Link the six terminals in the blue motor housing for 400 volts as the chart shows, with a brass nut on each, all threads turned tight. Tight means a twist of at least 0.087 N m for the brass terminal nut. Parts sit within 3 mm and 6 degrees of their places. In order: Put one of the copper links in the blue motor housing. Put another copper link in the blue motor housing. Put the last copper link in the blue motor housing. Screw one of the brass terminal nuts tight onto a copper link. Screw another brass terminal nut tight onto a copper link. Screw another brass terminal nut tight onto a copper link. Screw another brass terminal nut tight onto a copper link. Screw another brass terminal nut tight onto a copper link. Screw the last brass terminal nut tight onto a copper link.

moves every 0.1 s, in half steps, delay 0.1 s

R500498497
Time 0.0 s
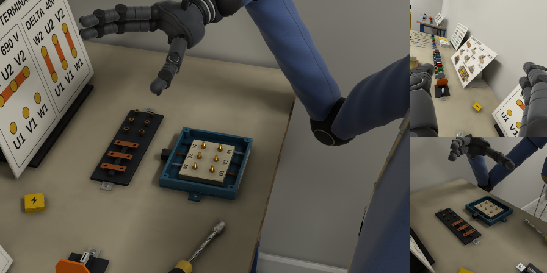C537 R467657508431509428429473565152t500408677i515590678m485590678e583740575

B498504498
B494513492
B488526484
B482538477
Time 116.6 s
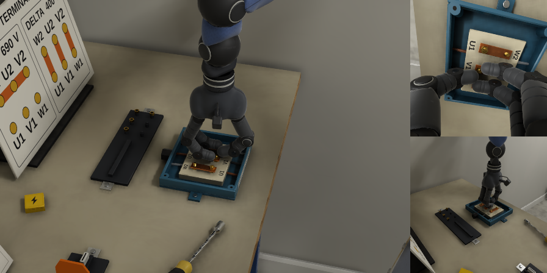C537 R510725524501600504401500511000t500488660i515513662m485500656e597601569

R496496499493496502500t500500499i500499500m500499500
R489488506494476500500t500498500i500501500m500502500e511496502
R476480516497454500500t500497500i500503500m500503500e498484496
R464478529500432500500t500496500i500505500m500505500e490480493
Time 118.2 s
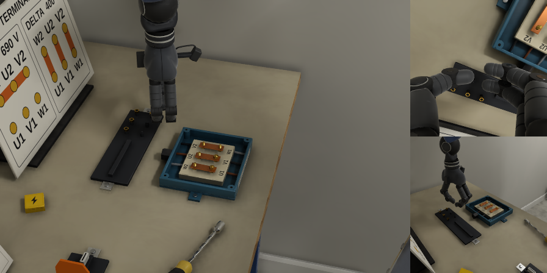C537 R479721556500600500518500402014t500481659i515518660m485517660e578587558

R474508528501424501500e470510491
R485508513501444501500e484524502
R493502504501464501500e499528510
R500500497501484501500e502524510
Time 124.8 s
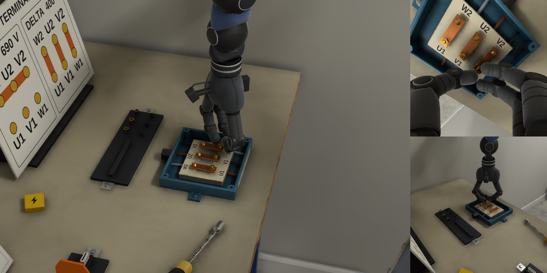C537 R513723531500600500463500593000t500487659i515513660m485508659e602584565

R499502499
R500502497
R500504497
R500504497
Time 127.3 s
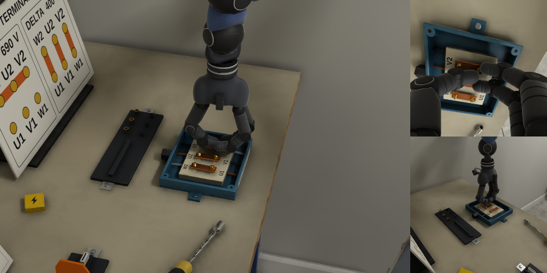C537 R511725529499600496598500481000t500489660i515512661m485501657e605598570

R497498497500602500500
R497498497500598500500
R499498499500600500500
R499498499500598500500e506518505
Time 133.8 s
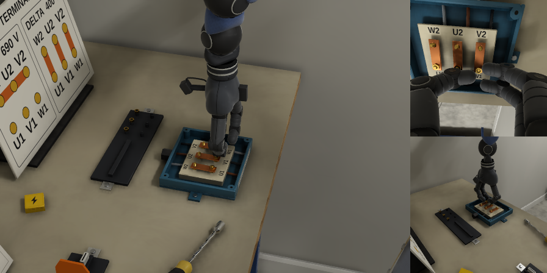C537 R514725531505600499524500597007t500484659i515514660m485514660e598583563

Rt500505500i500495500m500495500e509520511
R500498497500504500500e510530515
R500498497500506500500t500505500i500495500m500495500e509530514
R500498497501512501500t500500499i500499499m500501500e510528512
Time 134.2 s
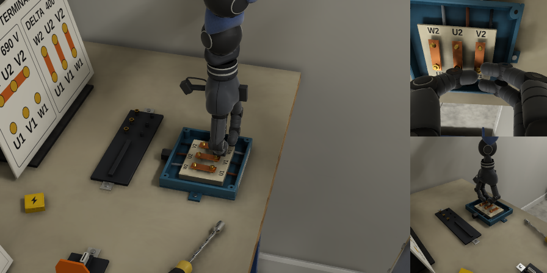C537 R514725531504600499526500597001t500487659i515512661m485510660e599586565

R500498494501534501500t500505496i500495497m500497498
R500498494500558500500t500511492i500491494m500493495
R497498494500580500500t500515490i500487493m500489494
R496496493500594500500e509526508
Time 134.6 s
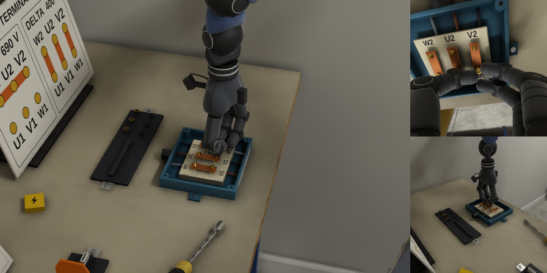C537 R513725530503600497553500585000t500489658i515511660m485505657e601591567

R494496495501600499500t500512493i500489495m500496499e514522511
R494496497500600500500t500509494i500490495m500499500e512524508
R494496497500600500500t500507496i500492497m500501501
R496496499501600501500t500505496i500494497m500502501
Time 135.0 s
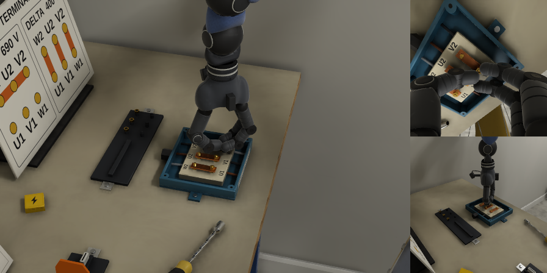C537 R512725529501600496596500529000t500490659i515511660m485503656e603595569

R494496500501600501500t500502498i500496498m500504502e514522508
R496496502500598500500
R496496502500598500500
R496496504501598499500e507508504
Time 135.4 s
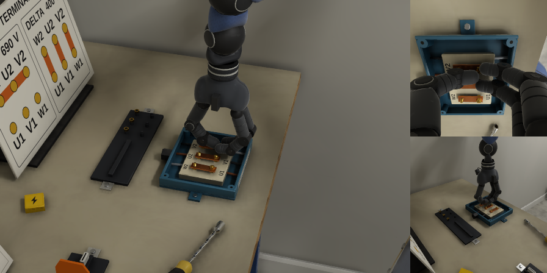C537 R511725529498600496591500460000t500489659i515510660m485506658e606599570

R497496503501596499500e503494500
R497496503500596500500
R499496504501596501500e507514504
R500496506500596500500
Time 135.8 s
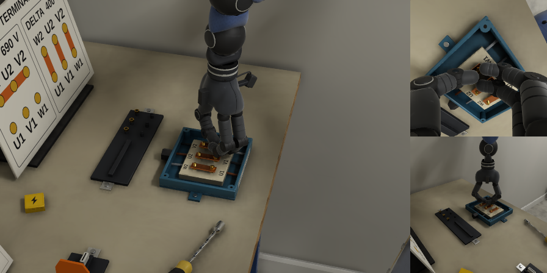C537 R510725530496600498544500410000t500489659i515511660m485507658e606601571

R502496504501598499500
R502496504501598499500e497514503
R504496504503598500500
R504496504501598501500e503510503
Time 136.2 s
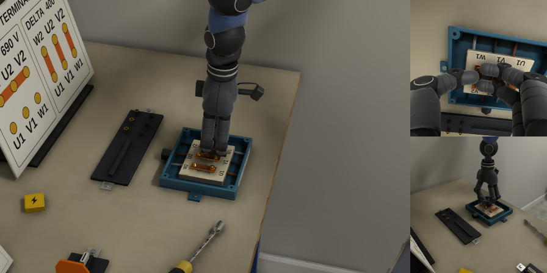C537 R510725531496600501475500403000t500489659i515511660m485507658e606603571

R506496503500598500500
R506496503500598500500
R506496500501598499500e493512502
R507496498501598499500
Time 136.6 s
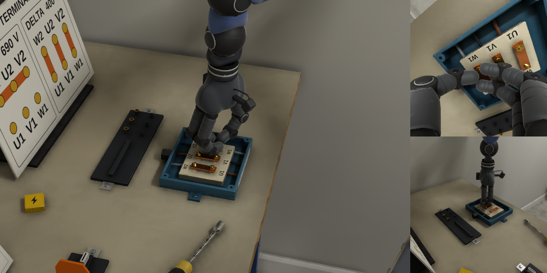C537 R511725533497600503418499442000t500489659i515511660m485507658e606606572

R507496498501596499500e496508502
R507496498500596500500
R507496496503600500500e497512503
R507496496501600499500e496510502
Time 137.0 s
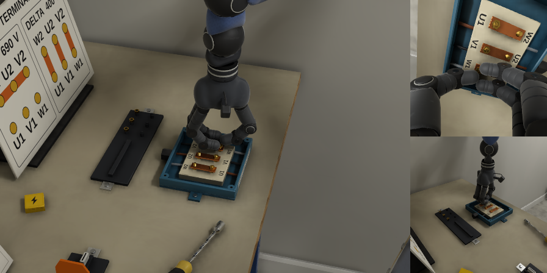C537 R512725533500600504400500509000t500489659i515511660m485507658e605608572

R505496494501588499500e493484496
R505496494500574500500e491460489
R503496494500548500500e494468492
R501496496500522500500
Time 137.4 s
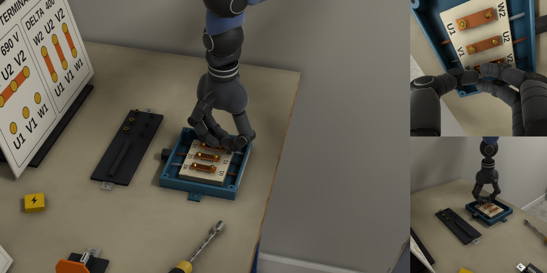C537 R513725533502600503423500563000t500489659i515511660m485507658e604604571

R500496497
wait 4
R498494496
hold
hold
R498492496t500502499i500498499
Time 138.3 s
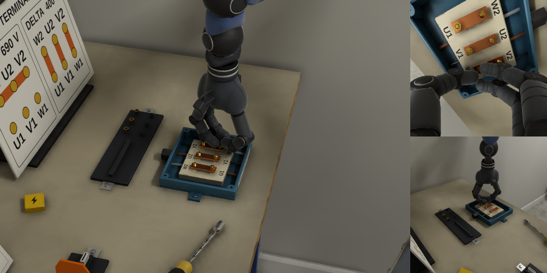C537 R513725532503600503426500567000t500489659i515511660m485507658e603603571

R498492496500494500500t500501500i500499500
R497490497500462500500t500499500i500501500m500501500
R496488499500428500500t500497500i500503500m500503500e498488496
R496490499500408500500t500496499i500504499m500504500e501482496
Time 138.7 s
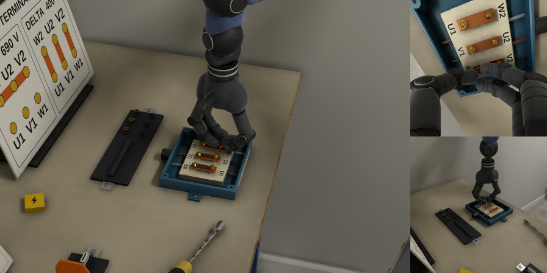C537 R513725533502600503415500553000t500488660i515512661m485507658e603602571

R494490497500400500500i500502499e507484498
R496496499500400500500m500503500e504494498
R493498499500400500500m500503501
R494498497500400500500m500503501e508490500
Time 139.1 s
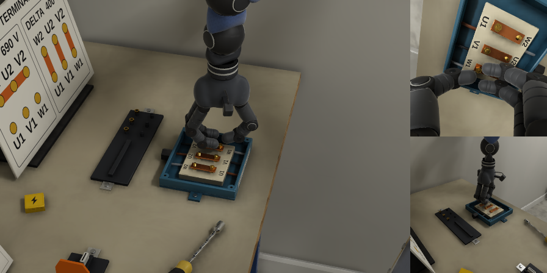C537 R511724533499600504401500484005t500485659i515514660m485511658e603599570

R496498496500400500500
R496496493500400500500m500502501e508492500
R497498492500398500500m500501501e508492500
R497498492500398500500e508490500
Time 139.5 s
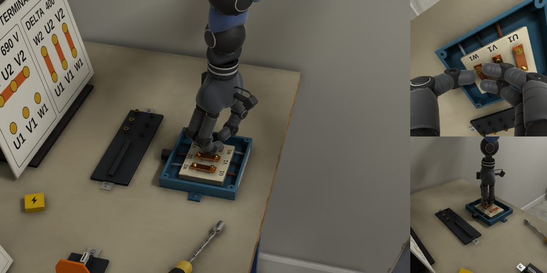C537 R510724532497600503437500423007t500485658i515514660m485514660e604596569

R498496493500400500500e504490498
R500496492500398500500
R501498493500398500500e503490497
R503498491500398500500
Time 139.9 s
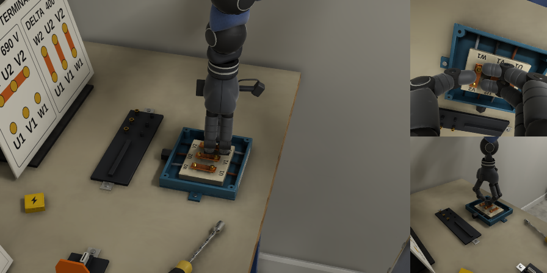C537 R510724531496600500505500400007t500485659i515514660m485514660e604593568

R503496491500400500500e497486494
R503496491499400499500e496488496
R503498491500398500500e494486495
R505498494500400500500e493486493
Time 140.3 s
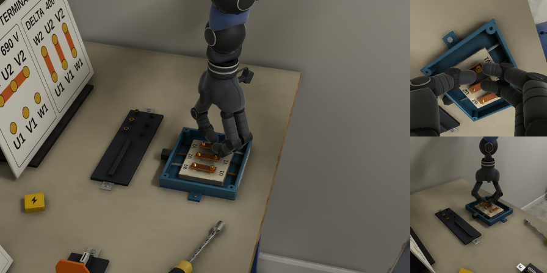C537 R510724529497600497570500428007t500485659i515514660m485514660e604590567

R507496496500398500500e491482492
R506496497500400500500e491482492
R506498497500398500500
R507496498499400499500e487482491
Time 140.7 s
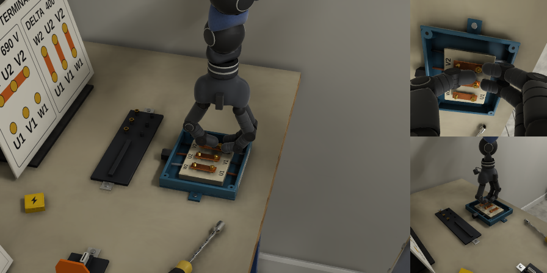C537 R512724529500600496600500494007t500485659i515514660m485514660e602586565

R507496498499400499500e484476488
R506496500499400501500
R504498501500398500500e484478488
R506498503500400500500
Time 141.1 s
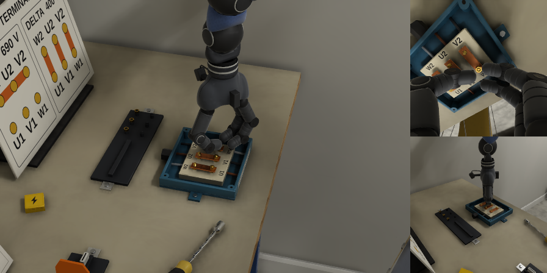C537 R513724529502600496579500562007t500485659i515514660m485514660e599581563

R503498503500398500500e480474484
R503500503500400500500
R502500504500406500500e490494493
R501502501500420500500e510536518
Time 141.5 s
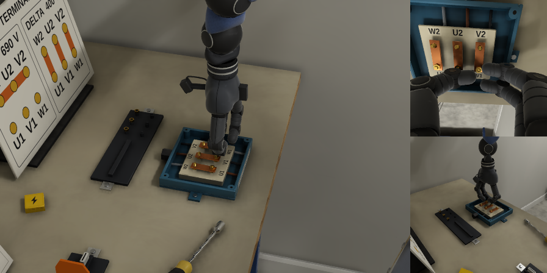C537 R513724530504600500518500598007t500485659i515514660m485514660e595575559

R501500501500442500500e519554529
R500500500500472500500
R499498499
hold
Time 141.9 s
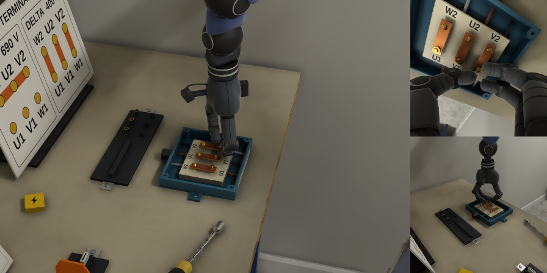C537 R514725531504600501484500599007t500485659i515514660m485514660e597581562

R500496497500500500500
R500496497
hold
Rt500505500i500495500m500495500
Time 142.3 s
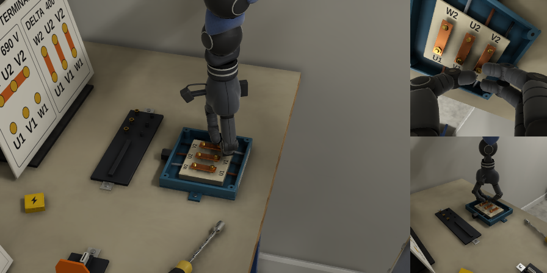C537 R513725531504600501484500599007t500485659i515514660m485514660e597581562

R500498497500502500500e503520508
R500498497500506500500t500505500i500495500m500495500e509530514
R500498497500508500500t500501499i500498499m500499499e510534515
R501498496500520500500t500507495i500493496m500496497e507532512
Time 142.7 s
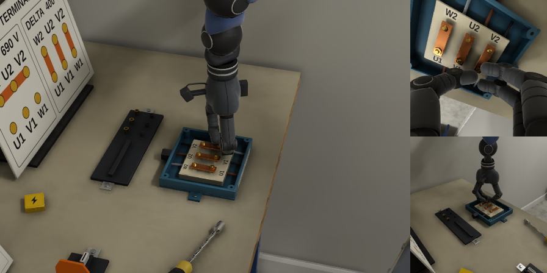C537 R513725531504600500486500599001t500487660i515512661m485509660e598584564

R500498494500542500500t500512491i500489493m500492494
R500498494501566499500t500515489i500487492m500490494
R498498493501586499500m500493496
R497498492501598501500t500516490i500485492m500495499e510526510
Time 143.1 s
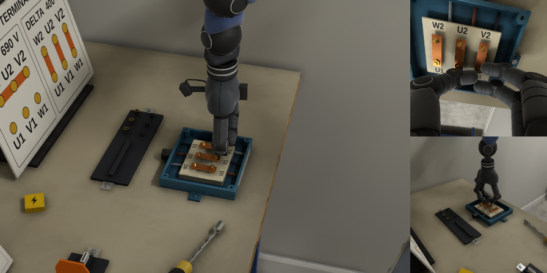C537 R513725530505600499522500598000t500488659i515513661m485502655e599589566

R498498493501602501500m500496499e513524509
R497498494500602500500i500484491
R497498494500602500500t500516489i500483491m500495498
R496498496500602500500e513526509
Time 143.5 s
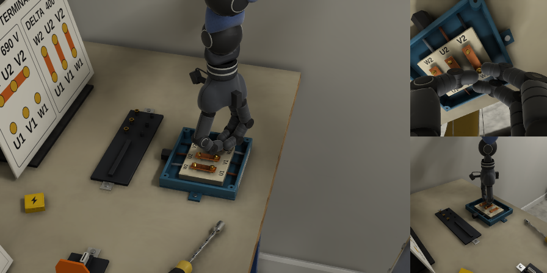C537 R513725529502600496581500559000t500488659i515513661m485501656e602593568

R496500496500602500500
R496500496500604500500
R497500497500602500500e514522508
R496500499500600500500
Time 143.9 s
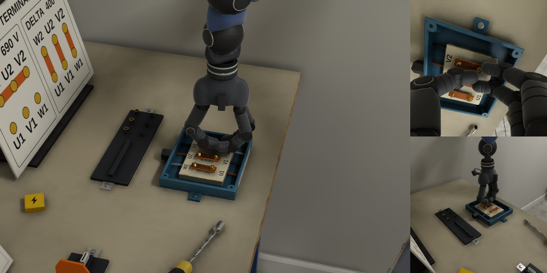C537 R511725529499600496599500489000t500489659i515513661m485500656e605598570

R496500499501598499500
R497500500500596500500e504506501
R497500500500594500500
R499500499501594501500e507510504
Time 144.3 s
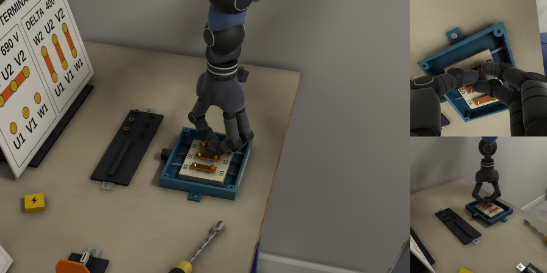C537 R510725530497600497568500427000t500489659i515513661m485500656e606600571

R500500500500596500500
R500500500500596500500
R500500500500596500500e500516503
R500500500501596499500
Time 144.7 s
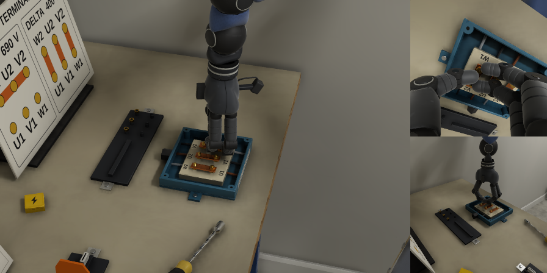C537 R510725531495600499506500400000t500488659i515513661m485500656e607603571

R501500499501596499500
R503500500501598501500e496514502
R503500500501598501500
R504500498500598500500t500517489i500482490
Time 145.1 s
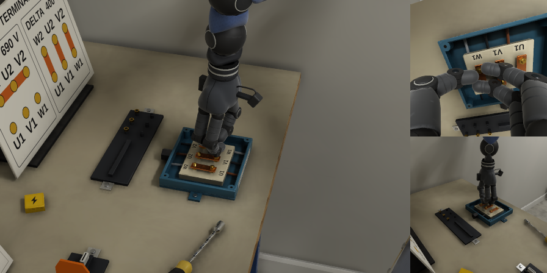C537 R510725532496600503440500420000t500488660i515513662m485500656e606605572

R504500498500596500500e496512502
R503500497500596500500
R503500497501598499500
R504500496501598499500e494514503
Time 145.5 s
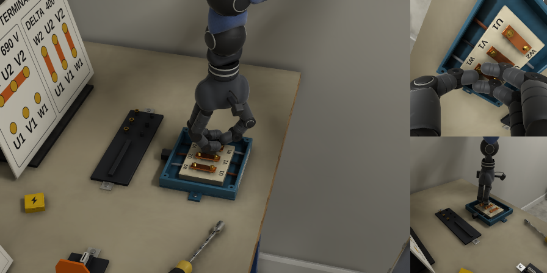C537 R512725533499600504403500477000t500489660i515513662m485500656e606606572

R504500496500598500500
R503500494501598501500e494510500
R503500494501586499500e487478493
R501500496501570499500e486460489
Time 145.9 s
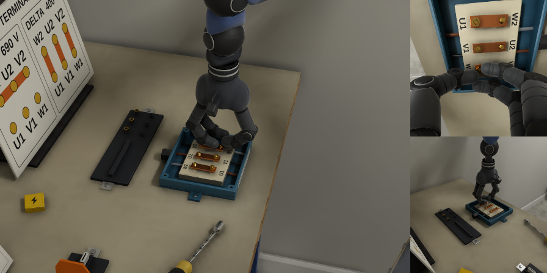C537 R513725533502600504411500545000t500489660i515513662m485500656e605609572

R498500496500542500500
hold
R499500499500502500500
hold
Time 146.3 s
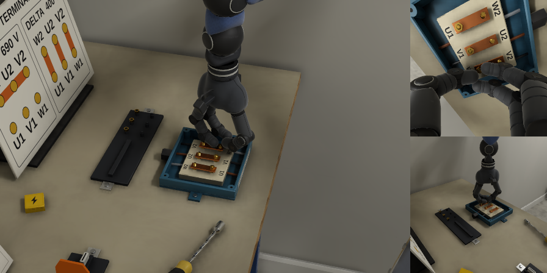C537 R513725532503600503425500567000t500489660i515513662m485500656e603603571

Rt500513491i500485492
R499498499t500505497i500494497m500499499
R499496499500496500500t500499500i500501500m500501500
R496494499500466500500t500498500i500502500m500502500e500490497
R494492500500430500500t500497500i500504500m500504500
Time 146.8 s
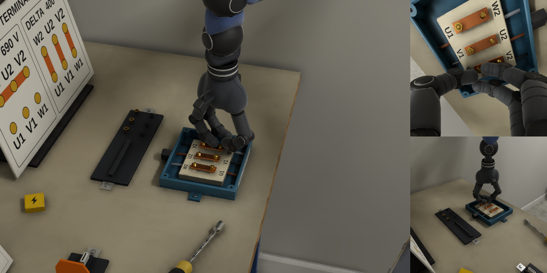C537 R513725532503600503425500566000t500488660i515512662m485501657e603603571

R496492499500408500500t500496500i500505500m500505500e503486497
R496494499500402500500t500497499i500502499m500510502e504488498
R494496497500400500500t500499499i500499499m500509503
R494498497500402500500m500507503e506494500
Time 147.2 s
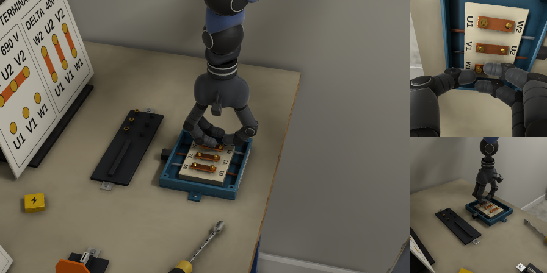C537 R512724533501600504401500514005t500484660i515517661m485506657e603600570

R494498497499402501500i500498499m500504502
R496496496500402500500e508490500
R496498493500402500500
R495496490500402500500e507486498
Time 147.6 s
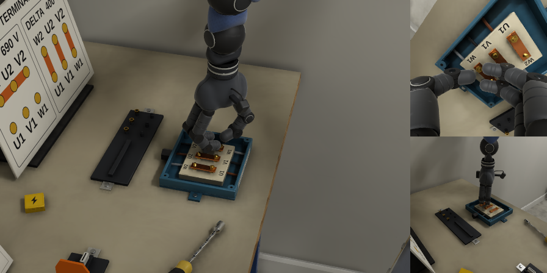C537 R511724533498600504416500445007t500484659i515515660m485513660e604598570

R497498492500402500500e507490498
R498496493500402500500e507490498
R500496492500402500500
R500498492499402501500e503490497
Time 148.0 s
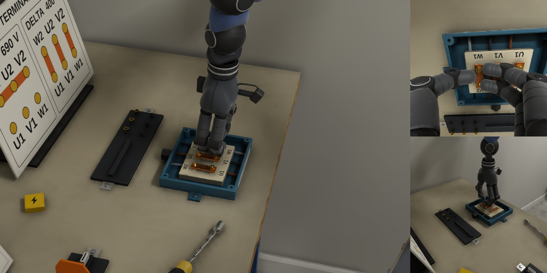C537 R510724531496600501472500404007t500484659i515515660m485514660e604595569

R501498493500402500500
R501496493500402500500
R504498493500402500500e498488496
R504498493500402500500e497484494
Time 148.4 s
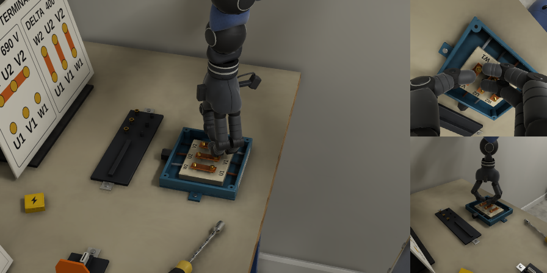C537 R510724530496600498542500409007t500484659i515515660m485514660e604592568

R504496493500402500500e493484493
R505496494499402499500e493484493
R504496496500402500500e491482492
R507498496500400500500
